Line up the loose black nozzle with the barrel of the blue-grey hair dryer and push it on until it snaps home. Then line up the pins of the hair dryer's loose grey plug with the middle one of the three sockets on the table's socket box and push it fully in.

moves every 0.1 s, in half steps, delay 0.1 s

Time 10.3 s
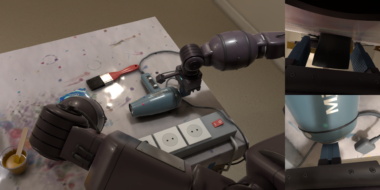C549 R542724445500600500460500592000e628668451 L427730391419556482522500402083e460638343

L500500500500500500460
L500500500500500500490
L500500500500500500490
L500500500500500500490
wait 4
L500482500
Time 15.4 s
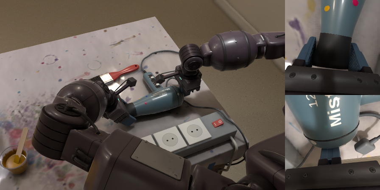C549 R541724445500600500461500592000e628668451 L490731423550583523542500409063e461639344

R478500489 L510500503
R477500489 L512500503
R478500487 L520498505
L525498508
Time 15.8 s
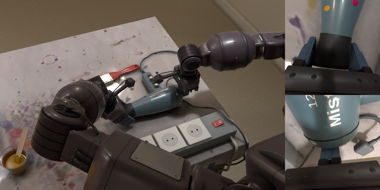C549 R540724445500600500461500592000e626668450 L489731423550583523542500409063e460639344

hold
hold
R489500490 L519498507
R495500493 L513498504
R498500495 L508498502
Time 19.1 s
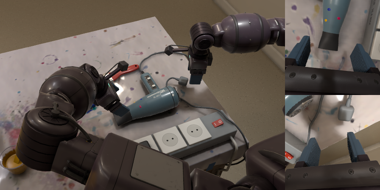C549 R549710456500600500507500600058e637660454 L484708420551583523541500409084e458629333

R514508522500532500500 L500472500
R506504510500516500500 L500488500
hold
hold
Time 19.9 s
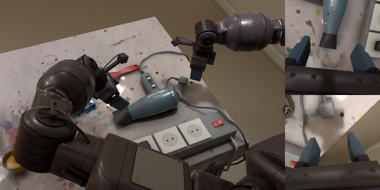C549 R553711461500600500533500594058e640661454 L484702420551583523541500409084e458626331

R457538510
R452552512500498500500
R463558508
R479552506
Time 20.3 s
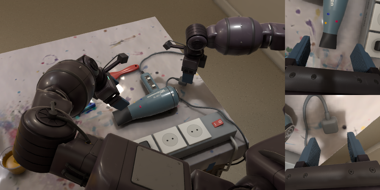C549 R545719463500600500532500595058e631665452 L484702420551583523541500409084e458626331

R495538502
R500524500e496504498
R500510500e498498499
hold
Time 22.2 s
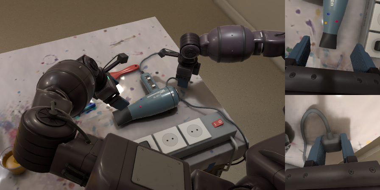C549 R542728464500600500532500595033e628669450 L484702420551583523541500409084e458626331

R500458500
R498422499
R497402492500504500500
R493400470500512500500e498448508
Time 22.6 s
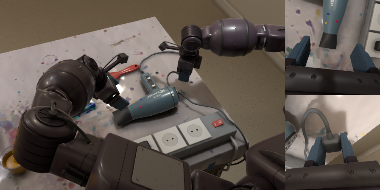C549 R542716463500600500532500595033e628665451 L484702420551583523541500409084e458626331

R487420440498520499500e489458504
R479448410498530499500e479476497
R474472385498538499500e469494491
R472488371498544499500e459504489
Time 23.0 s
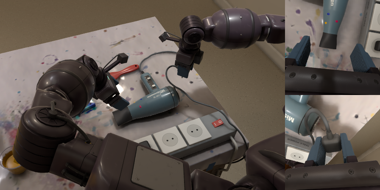C549 R539701449500600500548500588033e627657452 L484702420551583523541500409084e458626331

R471496368498544499500e450508484
R470500370498544499500e443510479
R470502370498546499500e438512472
R470510370498546499500e434516468
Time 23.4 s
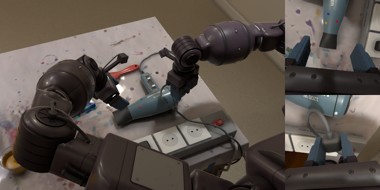C549 R532701422501600499573500568033e617658449 L484702420551583523541500409084e458626331

R470520374498544499500e433520463
R476530390500536500500
R481534415499530502500
R491532446499518502500
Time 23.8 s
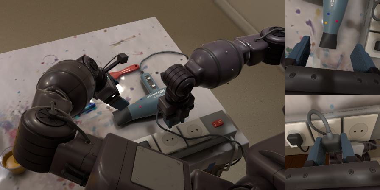C549 R527704400502600498588499547033e603662442 L484702420551583523541500409084e458626331

R494524475498508499500
R497512492
R499504497500502500500
hold
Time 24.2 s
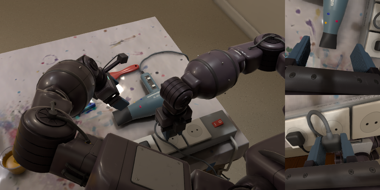C549 R525709392502600497592499539033e599666439 L484702420551583523541500409084e458626331

R501500503
hold
hold
hold
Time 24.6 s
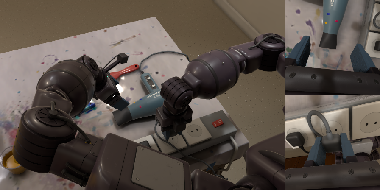C549 R525709393502600498592499539033e599666439 L484702420551583523541500409084e458626331

hold
hold
hold
hold
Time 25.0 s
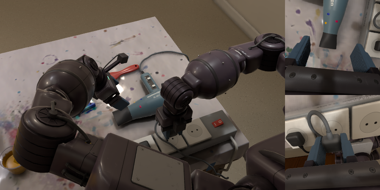C549 R525709393502600498592499539033e599666439 L484702420551583523541500409084e458626331

hold
hold
hold
hold
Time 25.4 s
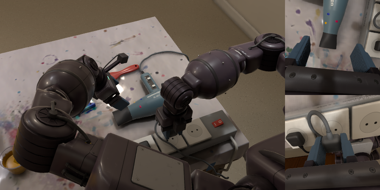C549 R525709393502600498592499539033e599666439 L484702420551583523541500409084e458626331

hold
hold
hold
hold
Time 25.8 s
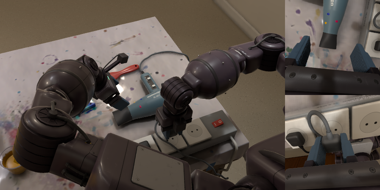C549 R525709393502600498592499539033e599666439 L484702420551583523541500409084e458626331

R500498500500486500500
R500496500500470500500
R500492500500448500500
R500490500500430500500
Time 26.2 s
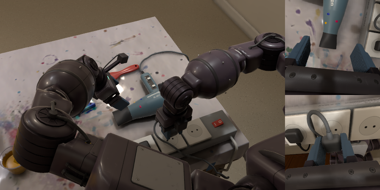C549 R525709393502600498586500552033e599665439 L484702420551583523541500409084e458626331

R500490500498416499500
R500490500499410497500e495478502
R499492502501408498500e495478502
R499494502501410498500e496482500
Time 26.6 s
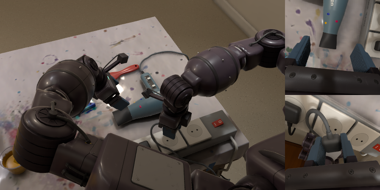C549 R526707393503600499541500591033e599662439 L484702420551583523541500409084e458626331

R500498500500410500500
R500498500500408500500
R499498502501408498500
R499498502501408498500
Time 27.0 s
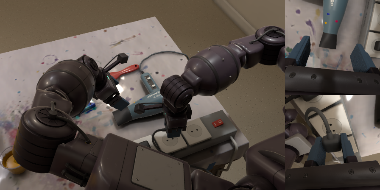C549 R525706393502600501476500597033e598659439 L484702420551583523541500409084e458626331

R500498500499408497500e499486502
R500498500498408499500
R500498500500408500500
R500500500500408500500
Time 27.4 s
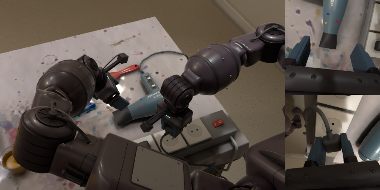C549 R525706393502600502422500562033e598657439 L484702420551583523541500409084e458626331

R500502500500408500500
R499506502500408500500e502492501
R499508502500412500500
R500506500500418500500
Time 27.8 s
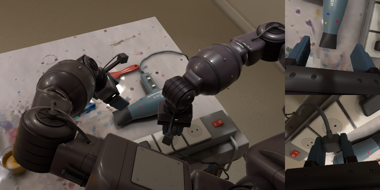C549 R525707393499600503400499501033e598656440 L484702420551583523541500409084e458626331

R500506500501436498500
R500504500500458500500
R498502499500480500500
R500500500
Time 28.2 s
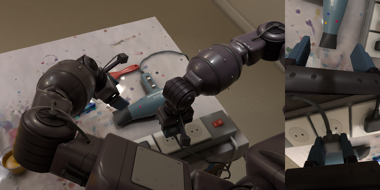C549 R525708393498600502407499463033e599656440 L484702420551583523541500409084e458626331

hold
hold
R500500500500498500500
hold
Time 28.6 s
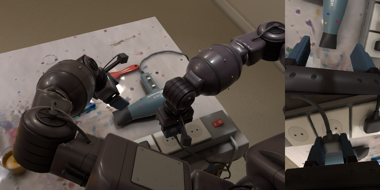C549 R525708393498600502408499460033e599656440 L484702420551583523541500409084e458626331

hold
R499508502502500501500
R498518504504500502500
R499522502504500502500
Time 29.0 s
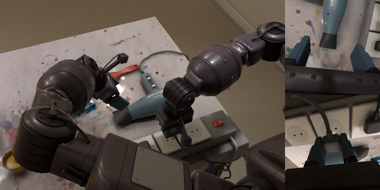C549 R525709393497600503408499460033e599656440 L484702420551583523541500409084e458626331

R499518502
R502514501
R500512500
R500512500
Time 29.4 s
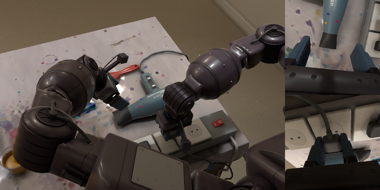C549 R525713394497600504408499460033e599658440 L484702420551583523541500409084e458626331

R500514500
hold
hold
hold
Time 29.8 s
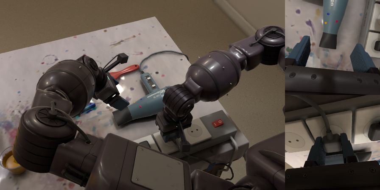C549 R525715394497600504408498460033e599659440 L484702420551583523541500409084e458626331

R500508500
R500518500
R500526500
R503530499
R503528499e498508499
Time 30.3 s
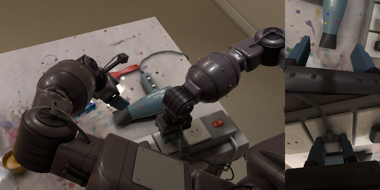C549 R525717394497600504408499460033e599661439 L484702420551583523541500409084e458626331

R503532499
R501530498
hold
hold
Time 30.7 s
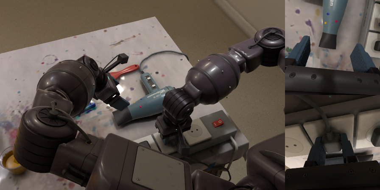C549 R525718394496600505408498460033e599661439 L484702420551583523541500409084e458626331

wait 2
R500518500
R500510500
R500504500
R500500500
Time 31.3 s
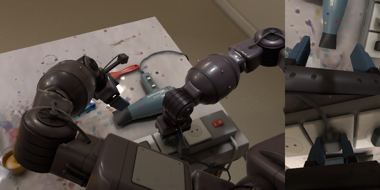C549 R525718394496600505408499460033e598661439 L484702420551583523541500409084e458627331

R500498500
R500496500
hold
hold
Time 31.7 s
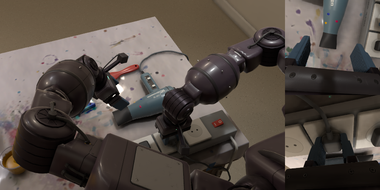C549 R525718394497600505408499460033e598661439 L484702420551583523541500409084e457626331

R500502500
R500510500
R500518500
R500524500
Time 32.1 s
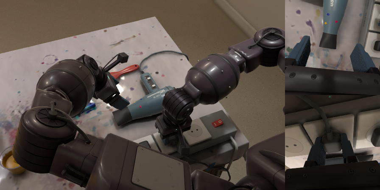C549 R525718394497600505408499460033e598661439 L484701420551583523541500409084e458626331

R500528500
R500532500
hold
hold
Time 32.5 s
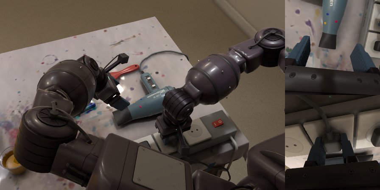C549 R525718394496600505408499460033e599661439 L484702420551583523541500409084e458626331

hold
hold
R500522500
R500512500
R500506500
